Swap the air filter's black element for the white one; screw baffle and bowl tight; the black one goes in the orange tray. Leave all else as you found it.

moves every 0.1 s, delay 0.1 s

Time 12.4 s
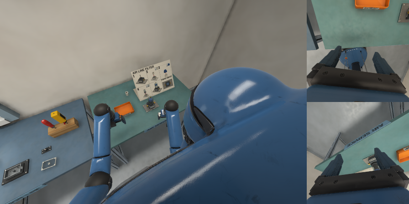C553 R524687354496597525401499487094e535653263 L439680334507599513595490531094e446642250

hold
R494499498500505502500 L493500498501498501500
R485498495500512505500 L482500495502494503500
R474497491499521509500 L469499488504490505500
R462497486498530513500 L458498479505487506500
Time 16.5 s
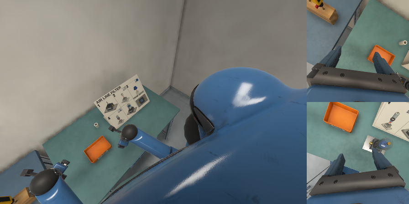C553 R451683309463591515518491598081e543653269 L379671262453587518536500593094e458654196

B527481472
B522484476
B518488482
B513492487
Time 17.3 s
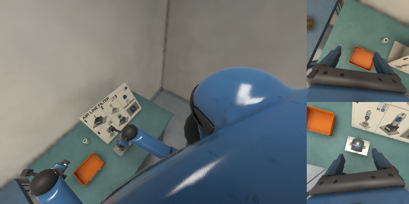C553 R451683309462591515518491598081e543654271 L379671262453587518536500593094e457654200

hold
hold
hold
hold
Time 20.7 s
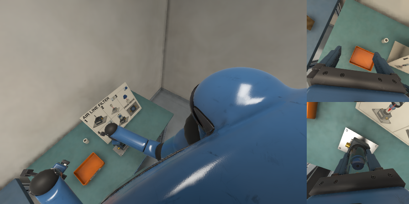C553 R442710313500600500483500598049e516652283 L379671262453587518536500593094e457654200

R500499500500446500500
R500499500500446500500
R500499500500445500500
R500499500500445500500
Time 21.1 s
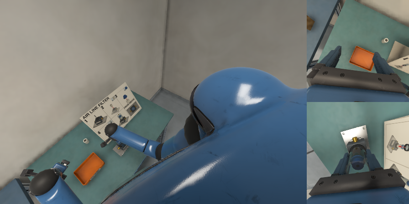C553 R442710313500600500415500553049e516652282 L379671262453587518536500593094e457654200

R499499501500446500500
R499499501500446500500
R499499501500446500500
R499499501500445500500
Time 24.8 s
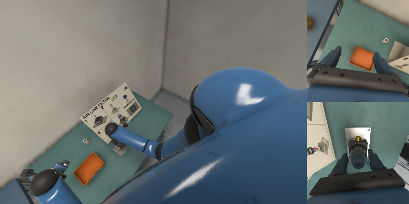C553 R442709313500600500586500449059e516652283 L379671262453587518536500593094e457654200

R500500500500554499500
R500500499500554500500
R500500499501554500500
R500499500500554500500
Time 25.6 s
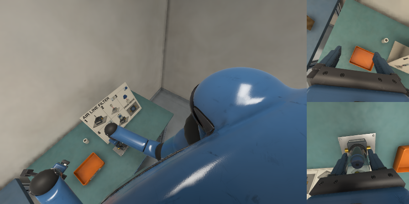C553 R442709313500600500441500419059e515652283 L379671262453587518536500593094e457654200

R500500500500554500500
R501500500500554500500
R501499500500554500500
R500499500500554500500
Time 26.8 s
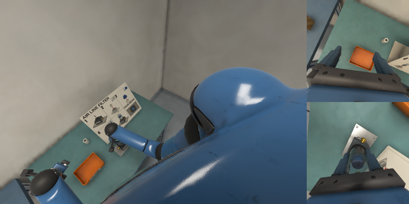C553 R442709313500600500402500481048e515652283 L379671262453587518536500593094e457654200

R499500500500446500500
R499500500500446500500
R499500500500446500500
R499500500500445500500
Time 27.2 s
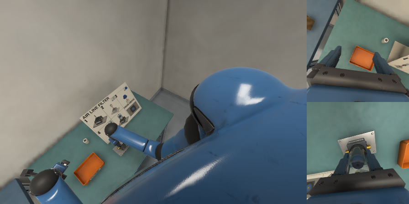C553 R442709313500600500447500415048e515652283 L379671262453587518536500593094e457654200

R499500500500445500500
R499500500500446500500
R499500500500446500500
R499500500500446500500
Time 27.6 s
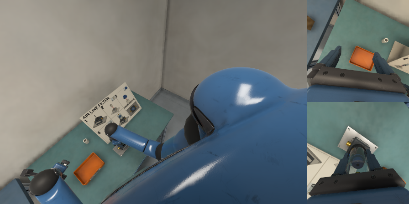C553 R442709313500600500527500404048e516652283 L379671262453587518536500593094e457654200

R499500500500446500500
R499500500500446500500
R499500500500446500500
R499500500500446500500
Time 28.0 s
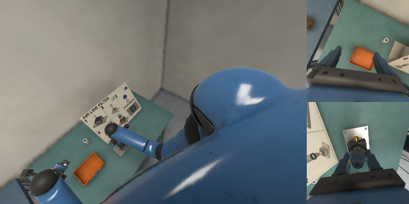C553 R442709313500600500589500455048e516652282 L379671262453587518536500593094e457654200

R499500500500446499500
R499500500500446499500
R499500500500446499500
R499500500500446499500
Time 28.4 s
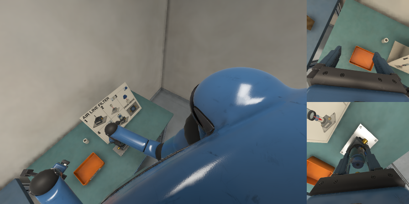C553 R442709313500600500594500535048e516652283 L379671262453587518536500593094e457654200

R499500500500449499510
R499500500500468500500
R499500500500489500500
R500500500500498499500
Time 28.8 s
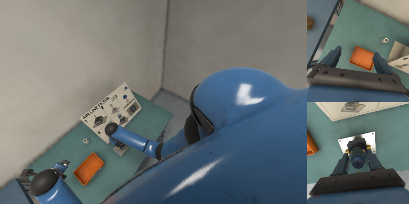C553 R442709313499600500558501581058e516652283 L379671262453587518536500593094e457654200

hold
hold
hold
hold
hold
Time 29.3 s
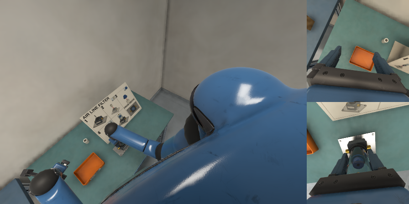C553 R442709313500600500557500582058e515652283 L379671262453587518536500593094e457654200

R500500500500523500500
R500500500500546500500
R500500500500554500500
R500499500500554500500
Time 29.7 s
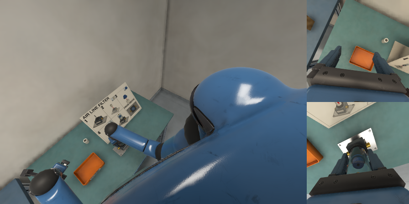C553 R442709313500600500582500558058e516652283 L379671262453587518536500593094e457654200

R500499500500554500500
R500500500500554500500
R500500500500555500500
R500500500500555500500
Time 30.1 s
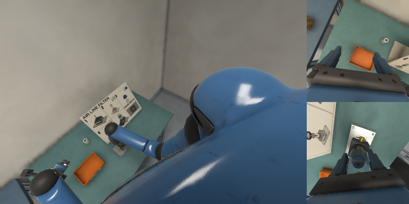C553 R442709313500600500598500479058e516652283 L379671262453587518536500593094e457654200

R500500500500554499500
R501500500500554499500
R500499500500554500500
R500499499500554500500
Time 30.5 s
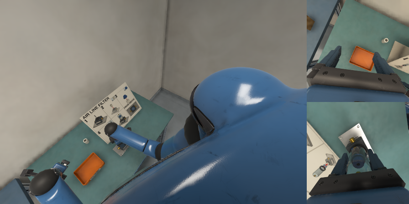C553 R442709313500600500550500413058e515652283 L379671262453587518536500593094e457654200

R500500499500554500500
R500500500500555500500
R500500500500555500500
R500500500500554500500
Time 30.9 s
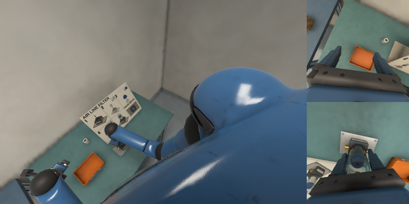C553 R442709313500600500469500405058e516652283 L379671262453587518536500593094e457654200

R500500500500554500500
R501500500500554500500
R500499500500554500500
R500499500500554500500
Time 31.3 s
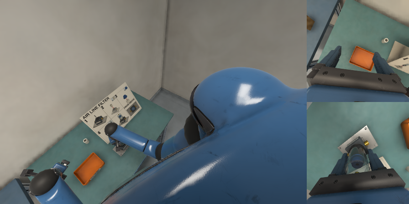C553 R442709313500600500409500459058e516652283 L379671262453587518536500593094e457654200

R500500500500554500500
R500500500500551500460
R500500500500531500460
R500500500500505500460
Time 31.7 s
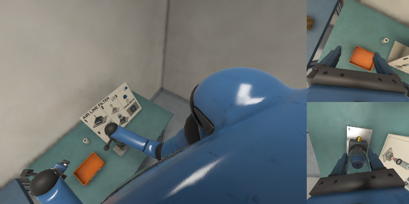C553 R442709313500600500407500538058e516652283 L379671262453587518536500593094e457654200

R500500500500477500460
R499499500500456500490
R499499500500447500490
R499499500500446500490
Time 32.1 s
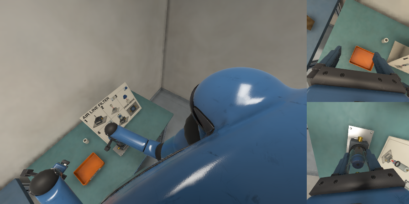C553 R442709313500600500401500512049e515652283 L379671262453587518536500593094e457654200

R499499500500446500500
R499499500500446500500
R499499500500445500500
R499499500500445500500
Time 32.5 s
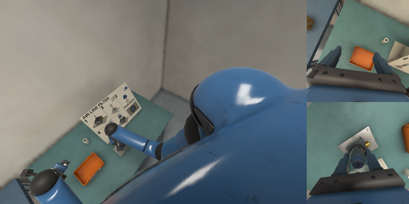C553 R442709313500600500424500435049e516652283 L379671262453587518536500593094e457654200

R499499500500446500500
R499499500500446500500
R499499500500446500500
R499499500500446500500
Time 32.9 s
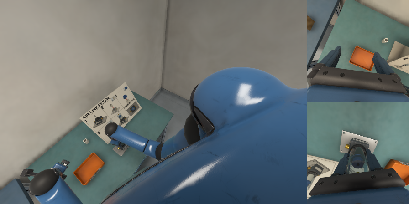C553 R442709313500600500496500400049e516652282 L379671262453587518536500593094e457654200

R499499500500446500500
R499499500500446500500
R499499500500446500500
R499499500500446500500
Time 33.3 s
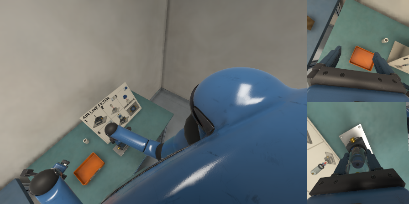C553 R442709313500600500571500430049e516652282 L379671262453587518536500593094e457654200

R499499500500446500500
R499499500500446500500
R499499500500446500500
R499499500500446500500
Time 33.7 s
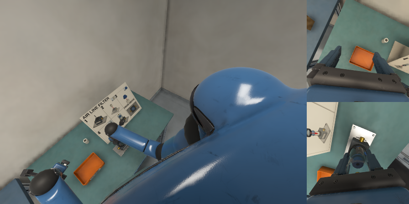C553 R442709313500600500600500505049e516652282 L379671262453587518536500593094e457654200

R499499500500446500500
R499499500500449500510
R499499500500468500500
R500499500500488500500
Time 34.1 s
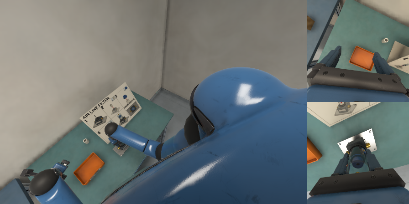C553 R442709313500600500566500575049e516652283 L379671262453587518536500593094e457654200

hold
hold
R500500500
hold
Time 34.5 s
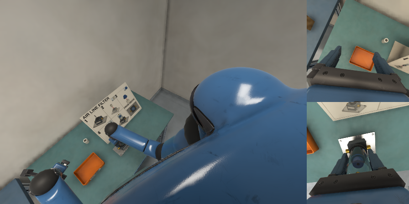C553 R442709313500600500557500582059e516652283 L379671262453587518536500593094e457654200

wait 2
R500500499500523499500
R500500499500546499500
R500500500500554500500
R501500500500554500500
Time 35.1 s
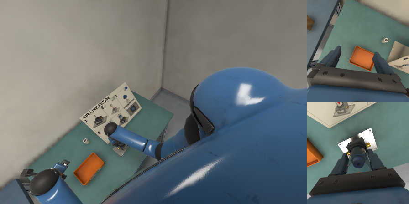C553 R442709313501600500582500558059e515652283 L379671262453587518536500593094e457654200

R501500500500554500500
R500500500501555500500
R500500500501555500500
R500500500500554500500
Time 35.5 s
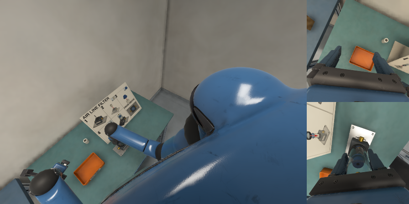C553 R442709313500600500598500478059e516652283 L379671262453587518536500593094e457654200

R500499500500554500500
R500499500500554500500
R500500500500554500500
R500500500500554500500
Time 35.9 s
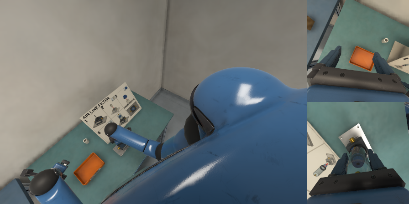C553 R442709313500600500550500413059e516652283 L379671262453587518536500593094e457654200

R500500500500554500500
R500500500500555500500
R500500500500555500500
R500499500500554500500
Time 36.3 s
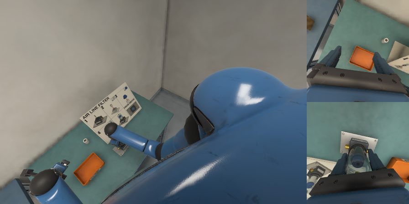C553 R442709313500600500459500409059e515652283 L379671262453587518536500593094e457654200

R500499499500554500500
R500500500500554500500
R501500500500554500500
R500500500500554500500
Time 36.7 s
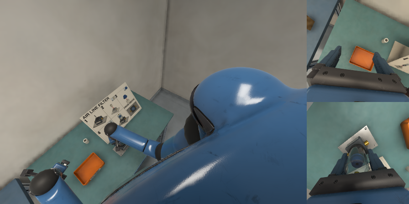C553 R442709313501600500409500459059e515652283 L379671262453587518536500593094e457654200

R500500500500555500500
R500500500501555500500
R500499500501554500500
R500499499500550500460
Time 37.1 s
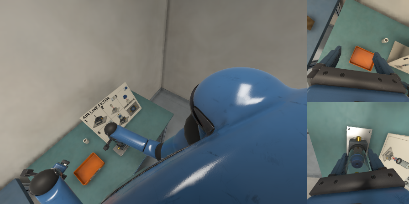C553 R442709313501600500408500540059e515652283 L379671262453587518536500593094e457654200

R500500500500530500460
R501500500500505500460
R501500500500478501460
R499499500500456501490
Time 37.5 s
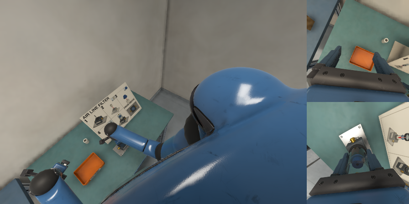C553 R442709313501600500435500576049e515652283 L379671262453587518536500593094e457654200

R499499500500447500490
R499499500500446500490
R499499500499446500500
R499499500499445500500
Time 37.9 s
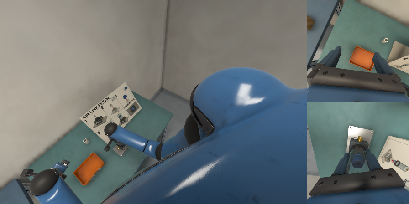C553 R442709313500600500401500512049e515652282 L379671262453587518536500593094e457654200

R499498500499445500500
R499498500499446500500
R499498500499446500500
R499498500499446500500
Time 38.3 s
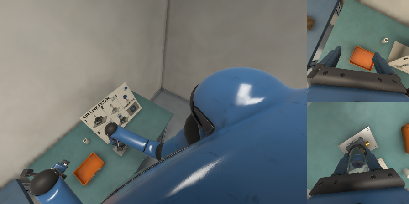C553 R442709313500600500431500428049e516652282 L379671262453587518536500593094e457654200

R499498500500446499500
R499498500500446499500
R499498500500446499500
R499497500500446499500
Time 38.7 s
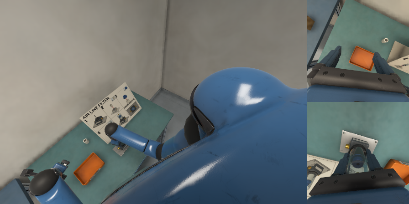C553 R442708313500600500496500400049e516652282 L379671262453587518536500593094e457654200

R499497500500446499500
R499497500500446499500
R499497500500446499500
R499497499500446499500
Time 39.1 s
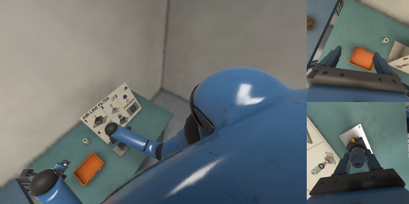C553 R442708313500600500571500430049e516652282 L379671262453587518536500593094e457654200

R499497499500446499500
R499497499500445500500
R499497499500446500500
R500498499500446500500
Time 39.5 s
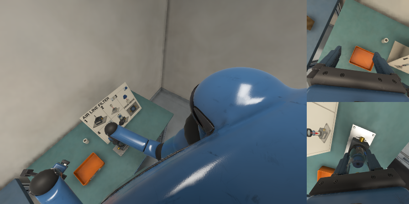C553 R442708313500600500600500505049e516652282 L379671262453587518536500593094e457654199

R501499500500446500500
R501500500500450500500
R501500500500469500500
hold
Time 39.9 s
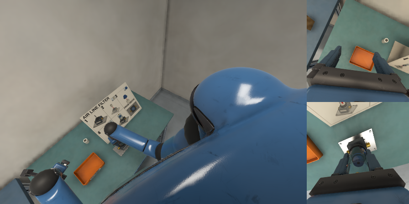C553 R442707313500600500566500575049e515652283 L379671262453587518536500593094e457654200

hold
R500499500500500500500
hold
R500498500
R500490500
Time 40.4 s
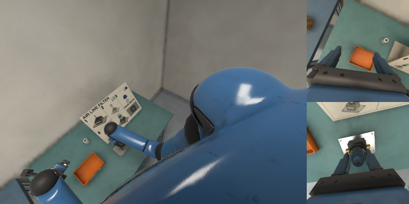C553 R442707313501600500558500581049e515652283 L379671262453587518536500593094e457654200

R500479500
R500466500
R501458500500501500500
R503464502500505501500
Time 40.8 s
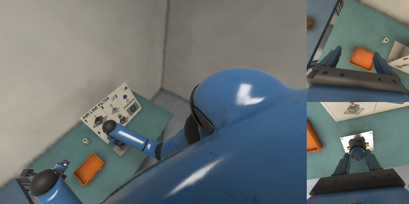C553 R442698313500600500558500581049e515652283 L379671262453587518536500593094e457654200

R507476504501510502500
R513487510501521502500
R519495515500532502500
R524500519499540501500
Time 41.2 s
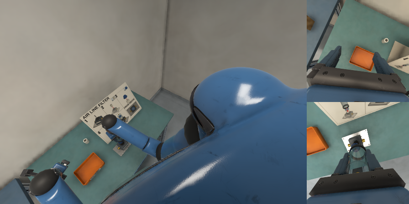C553 R445687316497600501572501570049e516652283 L379671262453587518536500593094e457654200

R527502521499545500500
R527504521499546500500
R526505521499546499500
R524508519498547498500
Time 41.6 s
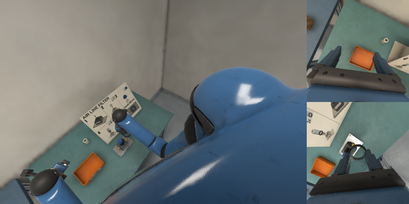C553 R456688324497600501599503511049e522653282 L379671262453587518536500593094e457654200

R521511517498547498500
R517517514499546498500
R514522511500546499500
R510527507501547500500
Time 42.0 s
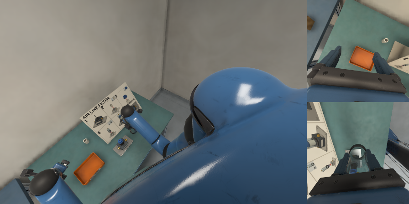C553 R465693332500600500582500443049e525653282 L379671262453587518536500593094e457654200

R506532504501547500500
R502537502500547500500
R500539500500545500500
R500535499500540500500
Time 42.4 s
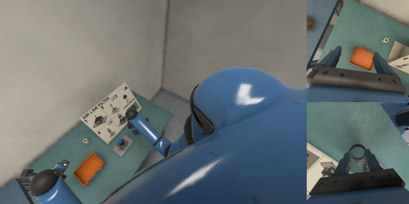C553 R468707335500600500524500403049e527654281 L379671262453587518536500593094e457654200

R500529500500534501500
R500520500501521501500
R501513499500508500500
R501506499
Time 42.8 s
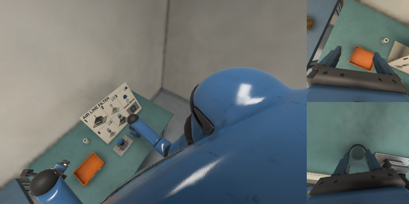C553 R468721335500600500475500403049e527654281 L379671262453587518536500593094e457654200

hold
hold
R500500500500500500518
hold
hold
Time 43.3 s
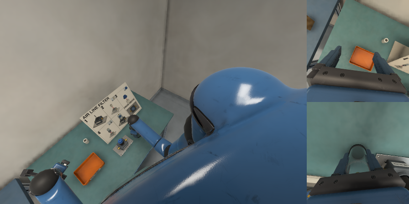C553 R469722334500600500473500404049e527654281 L379671262453587518536500593094e457654200

hold
hold
hold
R500498500500501500500
R500488500500510500500
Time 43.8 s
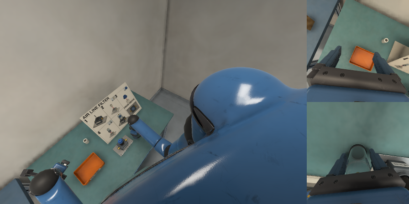C553 R469722334500600500473500404067e527654281 L379671262453587518536500593094e457654200

R500476500500521500500
R500463500500533500500
R500453500500542500500
R498453499500544500500
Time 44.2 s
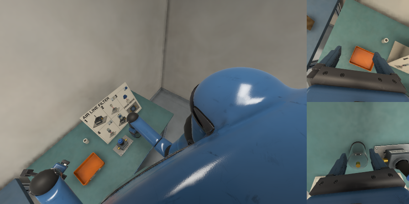C553 R469712334500600500445500416067e528654281 L379671262453587518536500593094e457654200

R496458497500543500497
R491467493499543499500
R486475489499546500494
R479485484500548500500
